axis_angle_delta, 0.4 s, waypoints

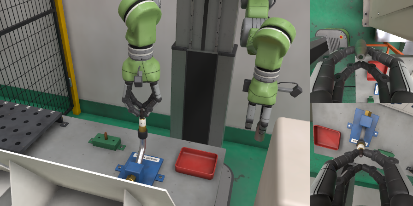R 534 -46 190, 0 -1 -100, 31 -95 1, 5, tips 19 -11 147, 18 10 147, -18 6 146, -18 -5 146. L 429 246 127, 0 0 -100, 100 0 0, 19, tips 18 16 145, 18 -19 145, -18 -4 145, -18 5 145. Base. Camera 1146 204 627, -80 -28 -54, -33 95 -1

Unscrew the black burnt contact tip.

right position: 0.1 1.2 0.0; rotation: 0.00 -0.01 -1.00 40.2; gripper: 1.3; thumb: 0.0 -0.5 -0.1; index: 0.0 0.5 -0.1; middle: 0.0 0.5 -0.1; ring: 0.0 -0.6 -0.1
left position: 0.0 0.0 0.0; gripper: 0.4; thumb: 0.0 -3.3 -2.0; index: -0.1 4.8 -3.5; middle: 0.0 4.3 -3.9; ring: 0.0 -4.3 -3.8
base: 0.0 0.0 0.0
